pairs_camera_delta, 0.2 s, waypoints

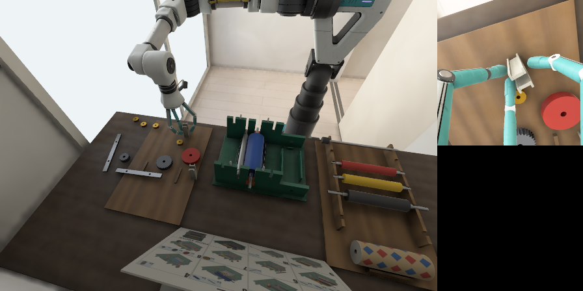R -150 -64 836, 9 63 77, 50 64 -58, 24, tips 0 -11 199, 29 17 200, -9 6 200. Base. Camera 644, -4 -63 -77

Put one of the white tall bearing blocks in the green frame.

position x=+0 y=+0 z=+0 grip=-5 thumb thumb_x=+0 thumb_y=+0 thumb_z=+0 index index_x=-10 index_y=-6 index_z=+1 middle middle_x=+0 middle_y=+0 middle_z=+0 | base forward=+0 left=+0 turn_left=+0.0
